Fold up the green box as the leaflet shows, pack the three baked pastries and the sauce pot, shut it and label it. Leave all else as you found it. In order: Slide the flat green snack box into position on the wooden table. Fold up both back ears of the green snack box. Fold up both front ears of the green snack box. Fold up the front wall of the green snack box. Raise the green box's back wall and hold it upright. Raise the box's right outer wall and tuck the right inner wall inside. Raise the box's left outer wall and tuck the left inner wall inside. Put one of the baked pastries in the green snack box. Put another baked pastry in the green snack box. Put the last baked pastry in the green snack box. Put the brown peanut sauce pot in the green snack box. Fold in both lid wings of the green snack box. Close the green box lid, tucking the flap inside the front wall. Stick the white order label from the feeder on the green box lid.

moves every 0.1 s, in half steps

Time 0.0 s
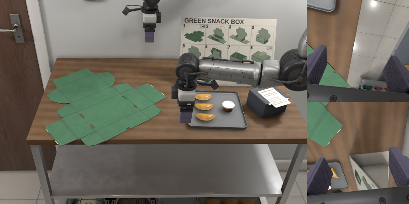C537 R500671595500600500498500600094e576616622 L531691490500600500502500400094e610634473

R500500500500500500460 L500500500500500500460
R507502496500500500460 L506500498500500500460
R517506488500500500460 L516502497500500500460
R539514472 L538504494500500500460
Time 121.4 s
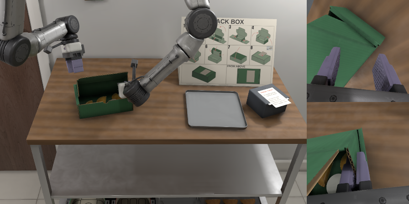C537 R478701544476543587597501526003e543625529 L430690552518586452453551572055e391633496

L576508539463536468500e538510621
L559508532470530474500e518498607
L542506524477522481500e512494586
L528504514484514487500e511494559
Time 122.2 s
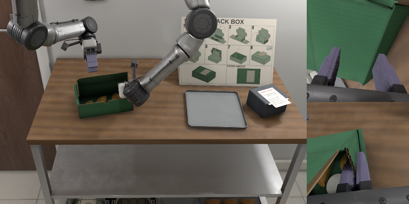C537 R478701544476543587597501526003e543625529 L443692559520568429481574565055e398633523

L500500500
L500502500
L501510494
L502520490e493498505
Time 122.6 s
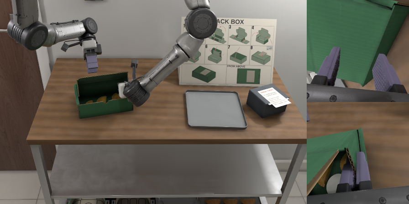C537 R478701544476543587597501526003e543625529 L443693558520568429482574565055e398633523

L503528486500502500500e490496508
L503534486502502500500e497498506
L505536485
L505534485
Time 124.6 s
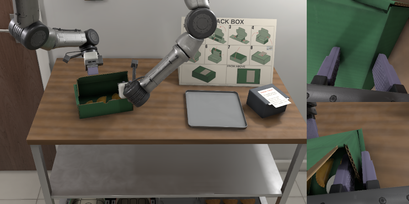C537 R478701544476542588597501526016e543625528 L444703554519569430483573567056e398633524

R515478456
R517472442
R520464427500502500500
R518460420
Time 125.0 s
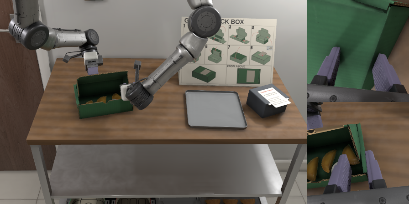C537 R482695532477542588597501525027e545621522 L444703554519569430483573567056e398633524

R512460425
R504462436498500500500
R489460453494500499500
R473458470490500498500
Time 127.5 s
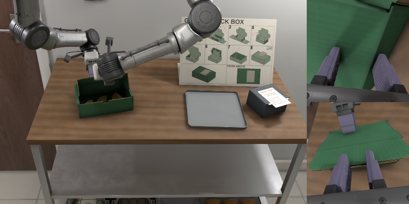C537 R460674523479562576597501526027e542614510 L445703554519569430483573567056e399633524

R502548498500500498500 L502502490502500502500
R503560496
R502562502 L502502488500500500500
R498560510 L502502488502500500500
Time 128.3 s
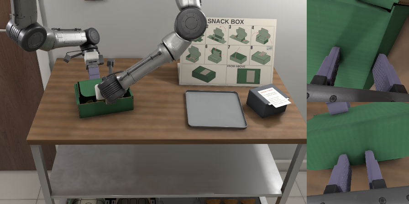C537 R460696524480563575596500526027e532620515 L445703554518575436481566572056e397633522

R494532519483500495500 L502508490515502505500
R497524514473500493500 L502510490517502505500
R498522510469500492500 L502510490519500506500
R499522506469500492500 L502510490521500506500
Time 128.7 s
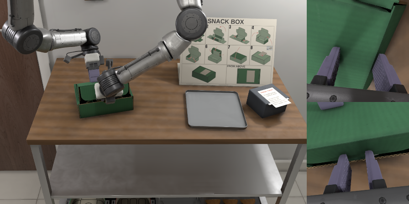C537 R460701526483577561596500527027e533621516 L445704553515583447478555580056e395633517

R498526500469502492500e501502504 L502510490523500507500
R501526496473502493500 L502510490523500507500
R501524496481500494500 L502510490519500506500
R501516494487500495500 L502508490516502503500
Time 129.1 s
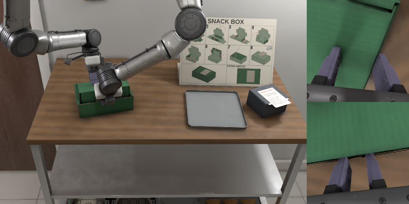C537 R460706524487587547596500526027e533621516 L445705553511591460476542588055e392633512

R500510498
hold
hold
hold
R502492490500500500500 L501506494504500503500
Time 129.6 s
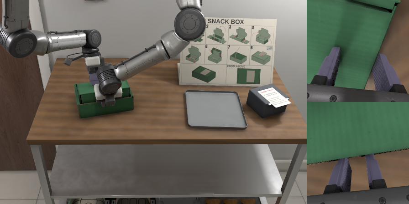C537 R460707524488588545596500526027e533621516 L445705553511592462477539589056e392633511

R504484478498500500500 L502508492507500503500
R510474461496500499500 L502510492517500505500
R515466452494500499500 L500512492525500507500
R521456445490500498500 L500512492531500508500
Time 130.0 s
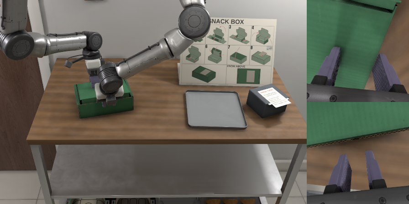C537 R463700516489590542596500526027e536617512 L445706552507597476475525593055e391633507

R522450451488500498500 L501512494531500508500
R520452459489500496500 L501510494529500508500
R518458471491500496500 L501508496523500507500
R512472480492500498500 L501506496513500505500
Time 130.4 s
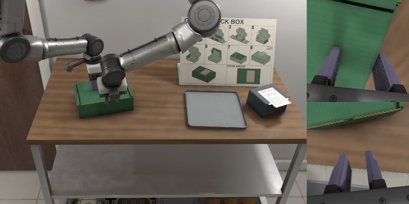C537 R466691508491593535596500527027e542611506 L445707552502600493474508596055e389632501

R509484487 L501508496506500501500
R503492494498500500500
hold
hold
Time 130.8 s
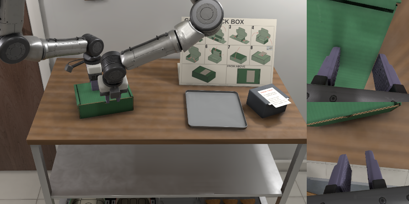C537 R467689507491594533596500526027e544609505 L445707552502600495474506596055e389632501

R502500498
hold
hold
hold
R502500498
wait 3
R513500507503496496530 L501496496502500500460
R531498518509488496500 L501480496502500500460
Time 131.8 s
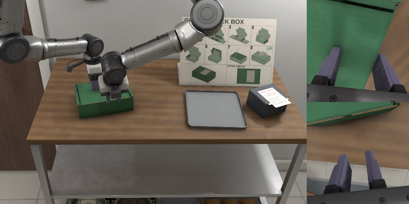C537 R468689507491594534596499528027e544609505 L445707551502600495474505596056e389632501

R558498536516476493500e554502535 L500458498502504500460
R579498554521466488500e576502551 L500442500500508500460
R595498565525458487500 L498448500500520500468
R603496569529454485500 L495460495500532500500
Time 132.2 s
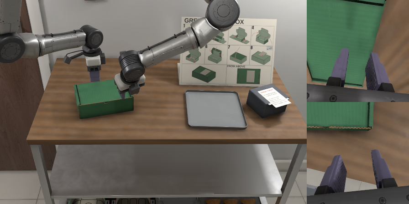C537 R484689517489589544587487548049e559609515 L445696551501600495481505598026e385631500

R607496570529454485500 L496472491500550498500
R606498572529454485500 L492482488500564498500
R604496571531452486500 L492486490502570498500
R605496569532452484500e575472588 L492486488502572498500
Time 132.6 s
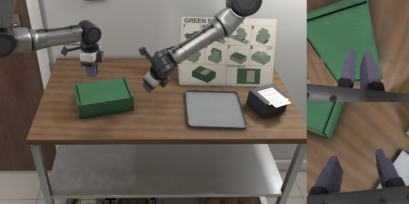C537 R507688532480579558563465570057e578604531 L444692549500600496524504597012e378628505

R605496567530454483500e566468590 L492486486500574498500
R603496569529454485500 L492486488500574498500
R605496569529454485500 L492488488500574498500
R605498567529454485500 L492488486500574498500
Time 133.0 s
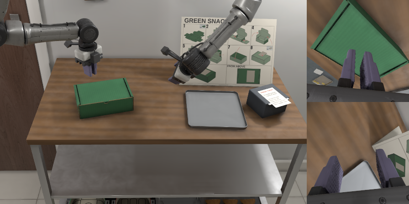C537 R526687545468570564536446576057e591596550 L442689546500600497567502575012e370624512

R603496567529454485500 L492486486500574498500
R603496567529454485500 L492486488500572498500
R604496565529454485500 L492488488500572498500
R604498565529454485500 L492486488500574498500
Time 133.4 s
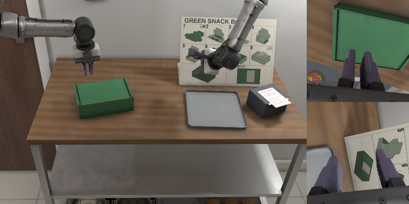C537 R551686561451559564499426567057e598588566 L440686543500600498597501522012e365620521

R602498564529456485500 L492486488502572498500
R598496562527456485500 L494488489502568498500
R589496554525460487500 L494490489500560500500
R578498548523466488500 L496490491500552500500
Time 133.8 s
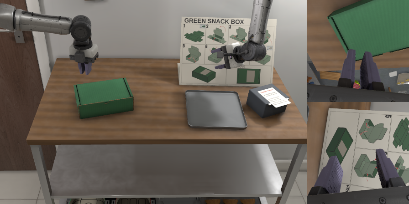C537 R572685574437552557472416546057e599584576 L439683541500600500596500472012e361615529

R560500538518474491500 L495492493500542498500
R547500530514480492500 L495494493500532498500
R533500519509486494500 L497496495500522500500
R520500512505492497500 L500498498500512500500
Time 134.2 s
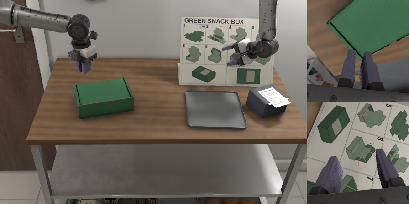C537 R583685581430550552460413531057e599584578 L438682539500600500586500449012e360612534

R507500505502496498500 L500500500500506500500
hold
L500500500
hold
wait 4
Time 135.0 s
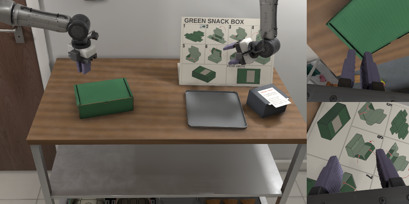C537 R584685582430550551459413529057e598584578 L438682539500600500585500447012e360612535

hold
B499498496
B495491486
R502500500 B490482472
L506500499 B485472457
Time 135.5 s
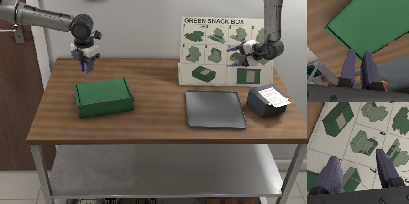C537 R590685577432550554461413531057e605585573 L442682541500600500582500443012e364612540

B481463445
B479455435
B479450430
B481448427
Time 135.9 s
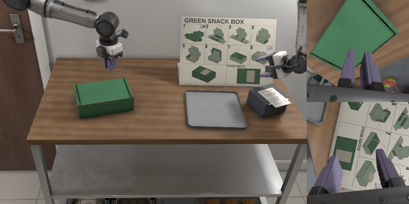C537 R618685556443550565467413537057e631585549 L466681547501600500571500429012e389612560

B485448428
B489450432
B492456440
B495464450
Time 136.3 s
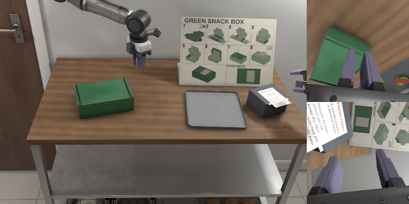C537 R644685531457550575475413543057e655585522 L493682553501600500555500416012e419612581

B497473463
B499484478
hold
hold
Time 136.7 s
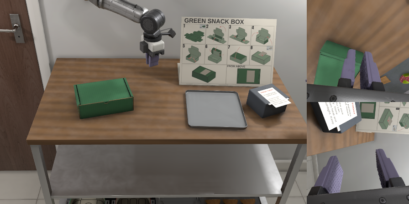C537 R651685521463550578478413545057e662585511 L503682555500600500548500412012e432612589

hold
hold
hold
hold
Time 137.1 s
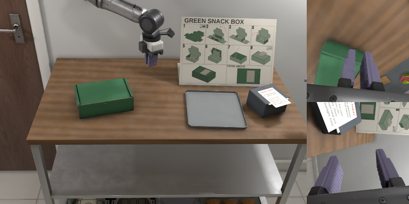C537 R651685522463550578478413545057e661585512 L502682555500600500549500413012e431612588

R489508497
R475516495
R455530491500502500500
R440540490
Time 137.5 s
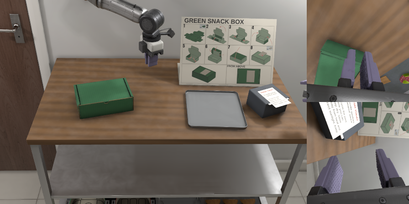C537 R646688521463550578479413545057e659588510 L502681555500600500549500413012e431612588

R436544489500502500500
R442542496
R454536506
R466530517
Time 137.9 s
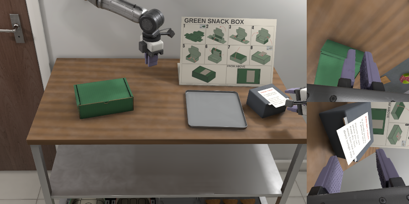C537 R633697520464550579479413545057e652596507 L502681555500600500549500413012e431612588

R476526529
R483522531
R489516525
R494510514
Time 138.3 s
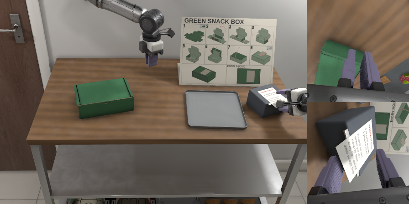C537 R629702526464550579479413545057e650599509 L502681555500600500549500413012e431612588

R498506507
R499502504500502500500
hold
hold
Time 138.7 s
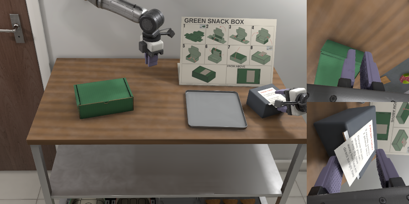C537 R629703527465550579479413546057e650600509 L502682555500600500549500413012e431612588

R500500500500500500460
R500500500500500500460
R500500500500500500460
R500500500500500500460
R500500500500500500460
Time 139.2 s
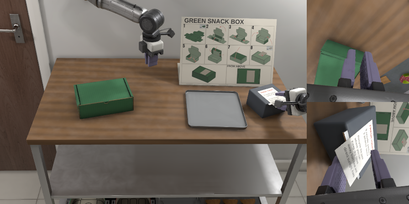C537 R629703527465550579479413546037e650600509 L502682555500600500549500413012e431612588

R500500500500500500463
hold
hold
hold
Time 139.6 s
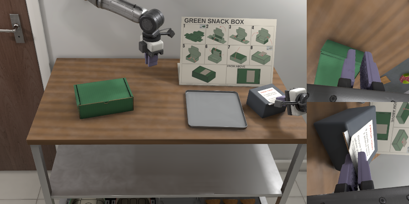C537 R629703527465550579479413546002e650600509 L502682555500600500549500413012e431612588

hold
hold
hold
R499484498
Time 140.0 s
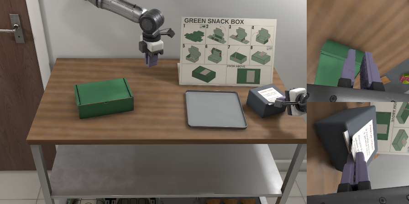C537 R629703527465550579479413546000e650600509 L502682555500600500549500413012e431612588

R501468497
R503450495
R502438493
R494436496
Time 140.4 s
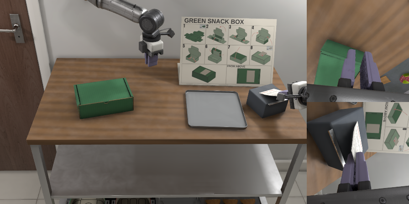C537 R629693526465550579479414546000e657591509 L502682555500600500549500413012e431612588

R482442495
R460460498501498502500
R437476501
R407490505
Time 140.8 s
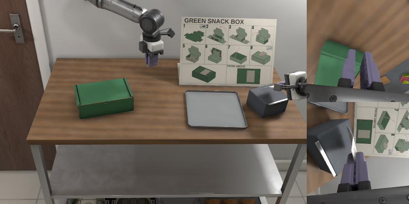C537 R621684526464550579479414546000e661585510 L502682555500600500549500413012e431612588

R384496506500498500500
R374500507500496500500
R372500507
R372498507500498500500
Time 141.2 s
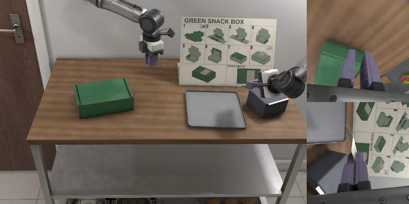C537 R596683527463550578478414545000e654591504 L502682555500600500549500413012e431612588

R372498507500496500500
R374498507
R372498507
R372498507501498502500
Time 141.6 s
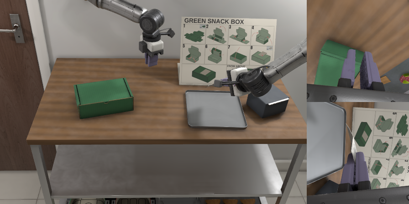C537 R568683528462550578478414545000e642601496 L502682555500600500549500413012e431612588

R372498507501496502500e421544462
R374500507500496500500
R372498505
R373498509500496500500
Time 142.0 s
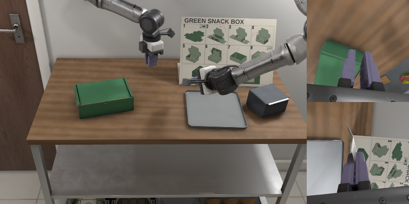C537 R541683530460550577477413544000e624610489 L502682555500600500549500413012e431612589

R375498509
R376500506
R380498505500498500500
R391498506500496500500
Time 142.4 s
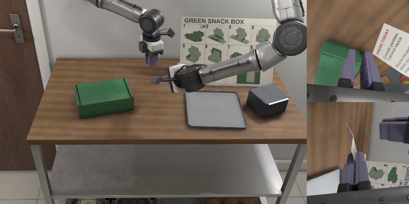C537 R514682532459550577476413544000e602617486 L502681555500600500549500413012e431612589

R407498505
R425500503
R442500502498498501500
R461500502
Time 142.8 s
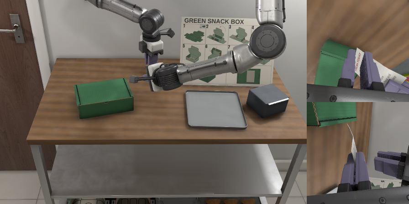C537 R497682533458550576476413543000e587620487 L502682555500600500549500413012e431612589

R477500501
R490500501
hold
hold
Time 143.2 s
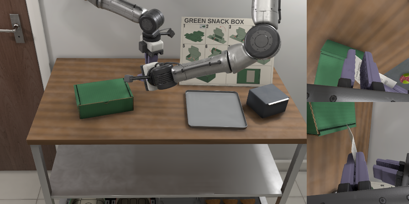C537 R494682533457550575476413544000e585620487 L502681555500600500549500413012e431612589

hold
B500504496
B500516485
B500532469
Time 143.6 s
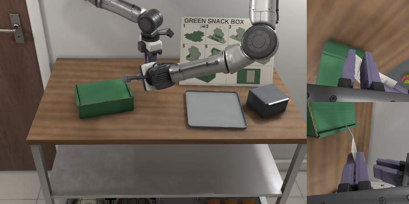C537 R491682533460550576476414544000e582620486 L500682555501600500546500411012e430612590

B500545454
B499553446
B496555444
R499500498 B494551448
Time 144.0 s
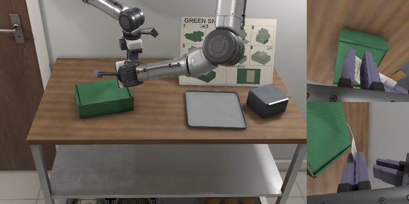C537 R469682538472550582484413547000e554620477 L481682558500600500532500405012e419612602

B494541458
B495526472
B497510489
hold
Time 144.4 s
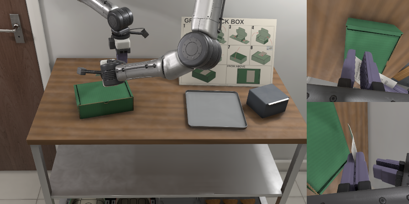C537 R460682539478550584487413549000e536620472 L473681558500600500525500403012e413612609

hold
hold
hold
hold
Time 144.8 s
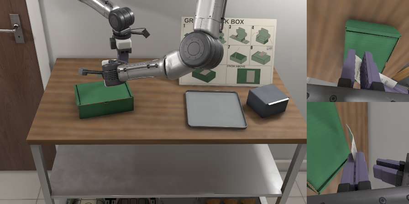C537 R460682539478550584487413548000e537620472 L474681558500600500525500403012e414612609

hold
R500510500 L497502499
R501522502 L493506497
R499532503500498500500 L487510494
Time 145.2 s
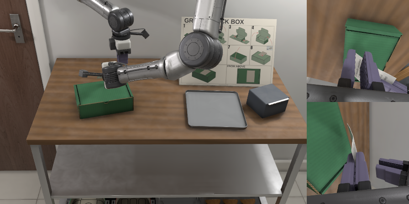C537 R460685539477550584487413548000e537621474 L473682558500600500525500403012e413612609

R498536504 L482514490
R499530503 L475520487
R501520502 L469526484500498500500
R501516494 L464532480e467510474
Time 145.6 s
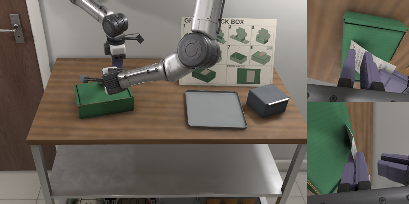C537 R460691540477550583487413548000e536624478 L467687555500600500526500403012e410613606

R502520489 L461534480500498500500e453514459
R503522486500498500500 L458532479e456512459
R504524488 L463530483
R505524490 L475522487
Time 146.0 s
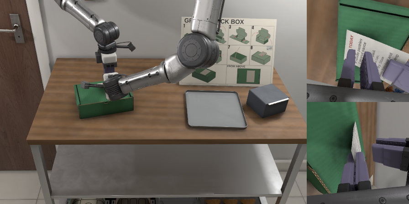C537 R461696537476550583486413548000e536625480 L459694551500600500527500404012e402615599

R504524491 L486516492500498500500
R502526492 L490520492
R501524494 L495530492
R502522496 L499536491
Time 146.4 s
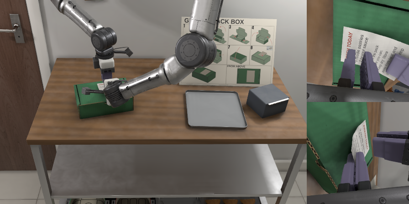C537 R461701536476550583486413548000e535626483 L458699549500600500527500404012e401616597

R502518496 L502534492
L501530494
L501526497
R498500501 L502520499
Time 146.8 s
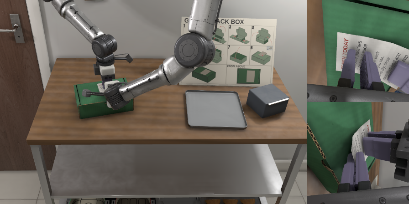C537 R462703535476550583486413548000e534627485 L458705548500600500527500404012e403619594

L500516500
hold
hold
hold
R500500500500500500500
